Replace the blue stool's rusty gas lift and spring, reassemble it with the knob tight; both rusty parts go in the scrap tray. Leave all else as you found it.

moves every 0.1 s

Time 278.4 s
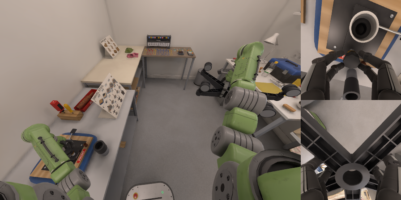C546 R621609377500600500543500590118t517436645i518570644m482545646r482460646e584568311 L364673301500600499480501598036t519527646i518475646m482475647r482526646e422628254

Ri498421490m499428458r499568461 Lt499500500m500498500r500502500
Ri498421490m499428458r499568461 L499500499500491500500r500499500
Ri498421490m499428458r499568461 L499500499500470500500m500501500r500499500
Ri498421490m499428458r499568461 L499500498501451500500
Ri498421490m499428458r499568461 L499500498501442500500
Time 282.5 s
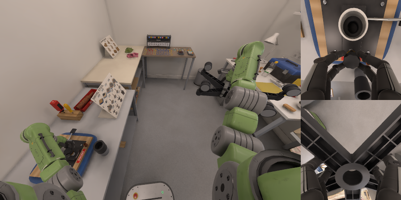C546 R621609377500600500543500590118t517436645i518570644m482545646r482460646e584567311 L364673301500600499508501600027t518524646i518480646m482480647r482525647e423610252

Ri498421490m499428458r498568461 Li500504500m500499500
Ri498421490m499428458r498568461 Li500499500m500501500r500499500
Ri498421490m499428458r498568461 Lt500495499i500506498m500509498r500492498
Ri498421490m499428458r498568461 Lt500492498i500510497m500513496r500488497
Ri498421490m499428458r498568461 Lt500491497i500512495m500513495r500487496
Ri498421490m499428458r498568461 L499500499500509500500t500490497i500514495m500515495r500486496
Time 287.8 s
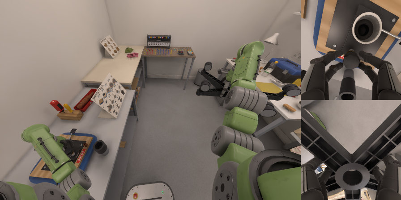C546 R621609376500600500543500590118t517436645i518570644m482545646r482460646e584567311 L364673301500600500464500593038t518527646i518473646m482472646r482527646e421631254

Ri498421490m498428458r498568461 L499500498500443500500
Ri498421490m498428458r498568461 L499499498500442500500
Ri498421490m498428458r498568461 L499500498500442500500
Ri498421490m498428458r498568461 L498500499500441500500
Ri498421490m498428458r498568461 L499500499500442500500
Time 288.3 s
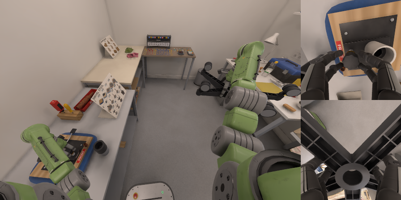C546 R621609377500600500543500590118t517436645i518570644m482545646r482460646e584567311 L364673301500600500401500515038t518527647i518473646m482473646r482527647e422626253

Ri498421490m498428458r498568461 L499499498500442500500
Ri498421490m498428458r498568461 L499500498500442500500
Ri498421490m498428458r498568461 L499500498500441500500e501495500
Ri498421490m498428458r498568461 L499500498500442500500
Ri498421490m498428458r498568461 L498500499501442501500
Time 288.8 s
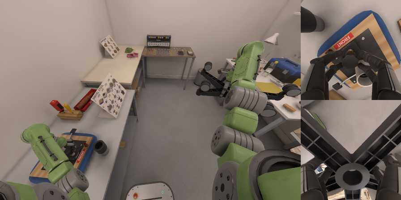C546 R621609377500600500543500590118t517436645i518570644m482545646r482460646e584567311 L364673301500600500439500421038t518527647i518473646m482473646r482527647e423622253

Ri498421490m498428458r498568461 L498500499501442501500
Ri498421490m498428458r498568461 L499500498500442500500
Ri498421490m498428458r498568461 L499500498500442500500
Ri497421490m498428458r498568461 L499500499500442500500
Ri497421490m498428458r498568461 L499500499501441500500
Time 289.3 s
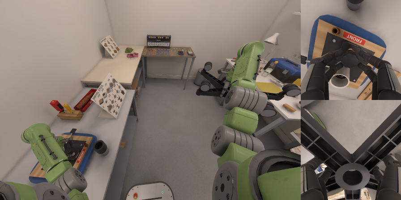C546 R621609377500600500543500590118t517436645i518570644m482545646r482460646e584567311 L364673301499600499529500404038t518527647i518473646m482473646r482527647e423617252

Ri497421490m498428458r498568461 L499500499501441500500
Ri497421490m498428458r498568461 L499500497500442500500e500494501
Ri497421490m498428458r498568461 L499500498500442500500
Ri497421490m498428458r498568461 L499500499500442500500
Ri497421490m498428458r498568461 L499500498500442500500e499495501
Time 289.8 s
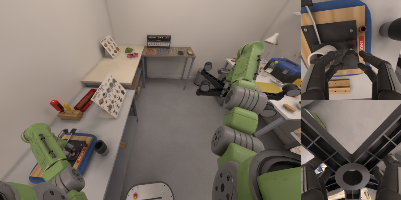C546 R621609377500600500543500590118t517436645i518570644m482545646r482460646e584567311 L364673301500600499599500489038t518527647i518473646m482473646r482527647e423613252

Ri497421490m498428458r498568461 L498500498500442501500
Ri497421490m498428458r498568461 L498500498501442501500
Ri497421490m498428458r498568461 L499500499501442500500
Ri497421490m498428458r498568461 L499500498500442500500
Ri497421490m498428458r498568461 L499499498500442500500
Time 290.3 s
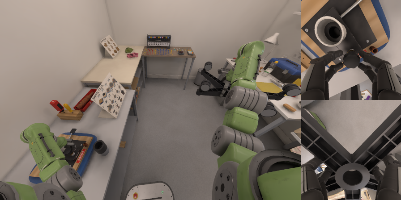C546 R621608377500600500543500590118t517436645i518570644m482545646r482460646e584567311 L364673301500600499558501581038t518527647i518473646m482473646r482527647e423608252

Ri497421490m498428458r498568461 L499499499500450500500
Ri497421490m498428458r498568461 L499500499500472500500
Ri497421490m498428458r498568461
Ri497421490m498428458r498568461
Ri497421490m498428458r498568461
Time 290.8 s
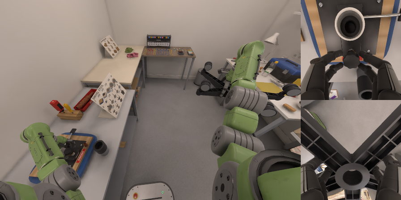C546 R621608377500600500543500590118t517436645i518570644m482545646r482460646e584567311 L364673301500600499516501599038t518527647i518473646m482473646r482527647e423606252

Ri497421490m498428458r498568461 Lt500495499i500504500m500504500r500495500
Ri497421490m498428458r498568461 Lt500494499
Ri497421490m498428458r498568461 Lt500495500i500504500m500504500r500495500
Ri497421490m498428458r498568461 Lt500501500i500504500m500504500r500495500
Ri497421490m498428458r498568461 Lt500501500i500504500m500504500r500499500
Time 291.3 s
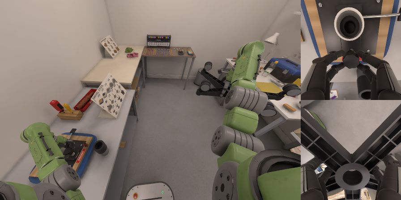C546 R621608376500600500543500590118t517436645i518570644m482545646r482460646e584567311 L364673301500600499516501599029t518523647i518478646m482478646r482522647e423606252

Ri497421490m498428458r498568461 Li500504501m500504501
Ri497421490m498428458r498568461 Li500504500m500504500
Ri497421490m498428458r498568461 Li500505500m500502500
Ri497421490m498428458r498568461 Lt500495499i500506498m500507498r500491498
Ri497421490m498428458r498568461 Lt500488496i500514494m500515494r500482494
Ri497421490m498428458r498568461 Lt500487496i500517493m500518493r500479493
Ri497421490m498428458r498568461 Lt500490496i500515494m500515494r500482493
Ri497421490m498428458r498568461 L498500498500508500500t500491497r500483494
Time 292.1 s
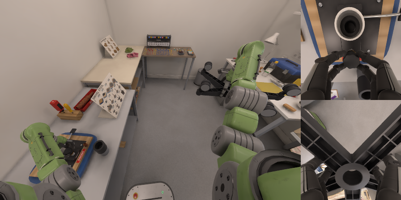C546 R621608377500600500543500590118t517436645i518570644m482545646r482460646e584567311 L364673301500600499516501599023t519521646i518482646m482482646r482521647e423606252

Ri497421490m498428458r498568461 L498500498500530500500
Ri497421490m498428458r498568461 L499500498500549500500t500490497i500516494m500516494r500482493
Ri497421490m498428458r498568461 L499500498500557499500t499489496i500518493m500518493r500480492
Ri497421490m498428458r498568461 L499500498500558499500t499487495i500520491m500520491r500478491
Ri497421490m498428458r498568461 L499500498501559499500i500521491m500521491r500477490
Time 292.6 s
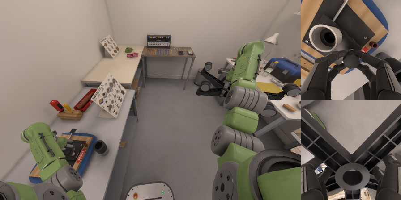C546 R621608376500600500543500590118t517436645i518570644m482545646r482460646e584567311 L364673301500600499588501548022t519520646i518482646m482482646r482520646e424609252

Ri497421490m498428458r498568461 L499500498501559499500t499486495
Ri497421490m498428458r498568461 L499499497500558500500
Ri497421490m498428458r498568461 L500499497500558500500
Ri497421490m498428458r498568461 L500500497500558499500
Ri497421490m498428458r498568461 L499500497500558499500
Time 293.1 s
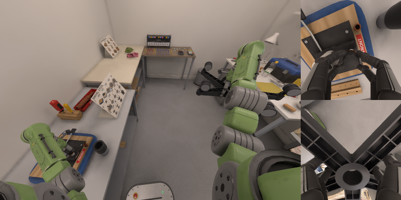C546 R621608376500600500543500590118t517436645i518570644m482545646r482460646e584567311 L364673301500600500585500447022t519520646i518482646m482482646r482520646e424613252

Ri497421490m498428458r498568461 L499499497500559500500
Ri497421490m498428458r498568461 L499499496500559500500
Ri497421490m498428458r498568461 L499500496499558499500
Ri497421490m498428458r498568461 L499500496499558499500
Ri497421490m498428458r498568461 L499500496500558500500
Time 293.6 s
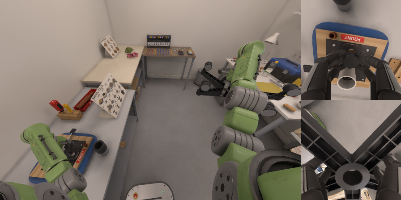C546 R621608376500600500543500590118t517436645i518570644m482545646r482460646e584567310 L364673301500600500495500400022t519520646i518482646m482482646r482520646e424617252

Ri497421490m498428458r498568461 L498500496500558500500
Ri497421490m498428458r498568461 L498499496499559500500
Ri497421490m498428458r498568461 L498499496499559500500
Ri497421490m498428458r498568461 L498500496500558500500
Ri497421490m498428458r498568461 L498500497500558500500
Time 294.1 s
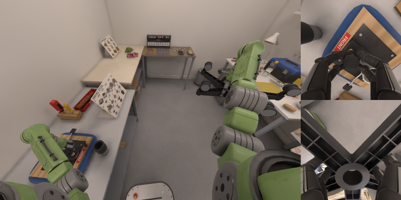C546 R621609376500600500543500590118t517436645i518570644m482545646r482460646e584567310 L364673301500600501410501456022t519519646i518482646m482482646r482520646e423621252

Ri497421490m498428458r498568461 L498499497499558500500
Ri497421490m498428458r498568461 L498499497499558500500
Ri497421490m498428458r498568461 L497500497500558500500
Ri497421490m498428458r498568461 L498499497500558500500
Ri497421490m498428458r498568461 L498499497500559500500
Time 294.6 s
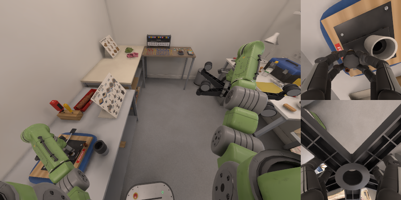C546 R621609376500600500543500590118t517436645i518570644m482545646r482460646e584567311 L364673301501600500417501556022t519520646i518482646m482482646r482520646e422625253

Ri497421490m498428458r498568461 L497500497500559500500
Ri497421490m498428458r498568461 L498499497500558500500
Ri497421490m498428458r498568461 L498499497500549500500
Ri497421490m498428458r498568461 L498500498500528500500
Ri497421490m498428458r498568461
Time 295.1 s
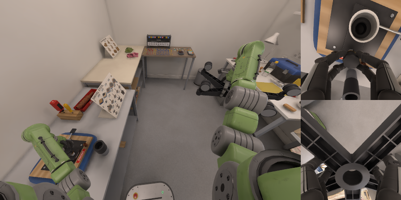C546 R621608376500600500543500590118t517436645i518570644m482545646r482460646e584567311 L364673301500600499481501598022t519520646i518482646m482482646r482520646e422629253

Ri497421490m498428458r498568461
Ri497421490m498428458r498568461
Ri497421490m498428458r498568461 Lt500492497i500513495m500513495r500486495
Ri497421490m498428458r498568461 Lt500499499i500502499m500502499r500498499
Ri497421490m498428458r498568461 Lt500501500i500499500m500499500r500501500
Ri497421490m498428458r498568461 Lt500501500i500499500m500499500r500501500
Ri497421490m498428458r498568461 L498500498t500501500i500498500m500498500r500501500
Ri497421490m498428458r498568461 Lt500502500i500498500m500498500r500502500
Ri497421490m498428458r498568461 Lt499505500i500493500m500493500r500504500
Ri497421490m498428458r498568461 Lt499506500m500493500r500505500
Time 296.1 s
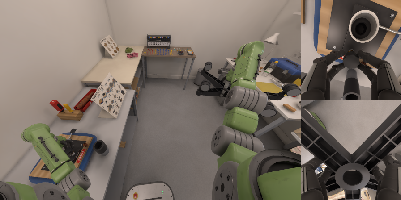C546 R621608377500600500543500590118t517436645i518570644m482545646r482460646e584567311 L364673301500600499481501598028t519523646i518479646m482479646r482524646e422629254

Ri497421490m498428458r498568461 Lt500503500
Ri497421490m498428458r498568461 Lm500498500r500501500
Ri497421490m498428458r498568461 L499500498501491500500
Ri497421490m498428458r498568461 L499500498501470500500
Ri497421490m498428458r498568461 L499500498500451500500
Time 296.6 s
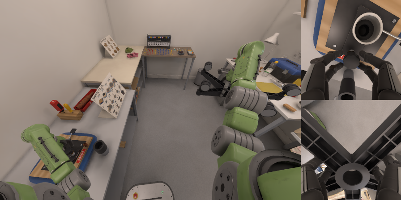C546 R621608377500600500543500590118t517436645i518570644m482545646r482460646e584567311 L364673301500600500463500593038t519527646i518473646m482473646r482527646e422628253

Ri497421490m498428458r498568461 L499499499500443500500
Ri497421490m498428458r498568461 L499499499500441500500
Ri497421490m498428458r498568461 L499500498500441500500
Ri497421490m498428458r498568461 L499500498500442500500
Ri497421490m498428458r498568461 L499500498501442500500
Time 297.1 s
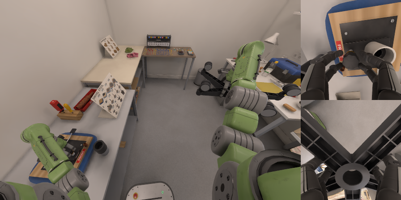C546 R621608377500600500543500590118t517436645i518570644m482545646r482460646e584567311 L364673301500600499403500524038t519527646i518473646m482473646r482527646e423623253

Ri497421490m498428458r498568461 L499500499501441500500
Ri497421490m498428458r498568461 L499500498500441500500
Ri497421490m498428458r498568461 L499500498500442500500
Ri497421490m498428458r498568461 L498500499500442500500
Ri497421490m498428458r498568461 L499500499500441500500e500495501
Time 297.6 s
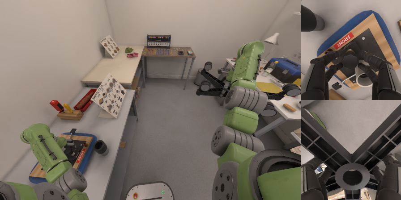C546 R621608377500600500543500590118t517436645i518570644m482545646r482460646e584567311 L364673301500600500441500420038t519527646i518473646m482473646r482527646e423618252

Ri497421490m498428458r498568461 L499500498500441500500
Ri497421490m498428458r498568461 L499500498501442500500
Ri497421490m498428458r498568461 L498500498501442500500
Ri497421490m498428458r498568461 L499500498500442500500
Ri497421490m498428458r498568461 L499500498500442500500
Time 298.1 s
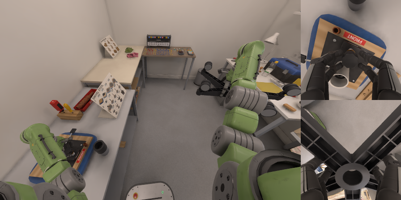C546 R621608377500600500543500590118t517436645i518570644m482545646r482460646e584567311 L364673301500600500542500409038t519527646i518473646m482473646r482527646e424614252

Ri497421490m498428458r498568461 L499500499500441500500e499495502
Ri497421490m498428458r498568461 L499500499500441500500e499498502
Ri497421490m498428458r498568461 L499500499500442500500e499501502
Ri497421490m498428458r498568461 L498500498500441501500
Ri497421490m498428458r498568461 L498500498500441501500
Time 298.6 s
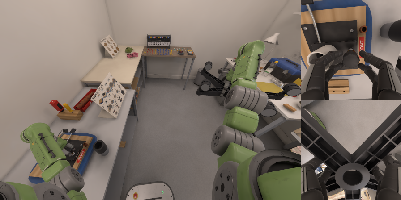C546 R621608377500600500543500590118t517436645i518570644m482545646r482460646e584566311 L364672301500600499600500493038t519527646i518473646m482473646r482527646e424611252

Ri497421490m498428458r498568461 L499499498501442500500
Ri497421490m498428458r498568461 L499500498501442500500
Ri497421490m498428458r498568461 L499500498500441500500
Ri497421490m498428458r498568461 L499500499500450500500
Ri497421490m498428458r498568461 L499500499500472500500
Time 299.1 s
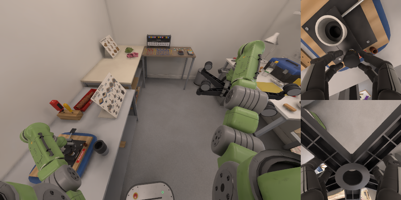C546 R621608377500600500543500590118t517436645i518570644m482545646r482460646e584566311 L364672301500600499558501581038t519527646i518473646m482473646r482527646e423606252

Ri497421490m498428458r498568461 L499500498500491500500
Ri497421490m498428458r498568461
Ri497421490m498428458r498568461
Ri497421490m498428458r498568461 Lt500497500i500504500m500504500r500496500
Ri497421490m498428458r498568461
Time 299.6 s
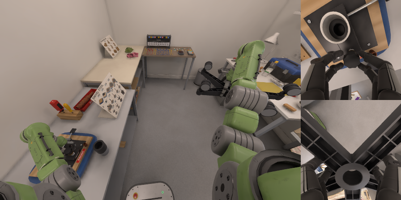C546 R621608377500600500543500590118t517436645i518570644m482545646r482460646e584566311 L364672301500600499552501586035t519526646i518475646m482474646r482525646e423606252

Ri497421490m498428458r498568461 Lt500496500i500504500m500504500r500496500
Ri497421490m498428458r498568461 Lt500497500i500504500m500504500r500496500
Ri497421490m498428458r498568461 Lt500497500i500504500m500504500r500496500
Ri497421490m498428458r498568461 Lt500502500i500504500m500504500r500500501
Ri497421490m498428458r498568461 Li500504500m500504500r500501500
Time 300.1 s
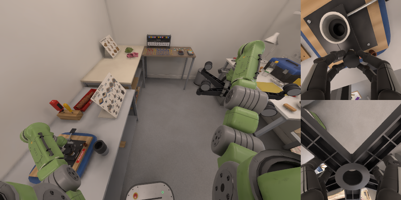C546 R621608377500600500543500590118t517436645i518570644m482545646r482460646e584566311 L364672301500600499552501585028t519524646i518479646m482479646r482523647e423606252

Ri497421490m498428458r498568461 Li500499500m500504500
Ri497421490m498428458r498568461 Lm500504500
Ri497421490m498428458r498568461 Lt500499500i500503499m500502499r500495499
Ri497421490m498428458r498568461 Lt500492498i500513496m500511496r500486496
Ri497421490m498428458r498568461 Lt500490498i500516495m500514495r500484495
Ri497421490m498428458r498568461 L499500499500508500500t500491498m500514495r500484495
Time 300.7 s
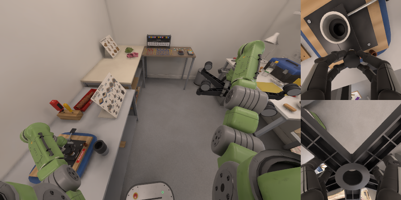C546 R621608377500600500543500590118t517436645i518570644m482545646r482460646e584566311 L364672301500600499552501585026t519523646i518481646m482483646r482522646e423606252

Ri497421490m498428458r498568461 L498500499500529500500t500492497i500515494m500514494r500484494
Ri497421490m498428458r498568461 L499500499501547499500
Ri497421490m498428458r498568461 L499500499501555499500t499491497i500517494m500515494r500483494
Ri497421490m498428458r498568461 L499500499500556500500t499490496i500519492m500517493r500482493
Ri497421490m498428458r498568461 L500500499500556500500t499488496i500521491m500519492r500479492
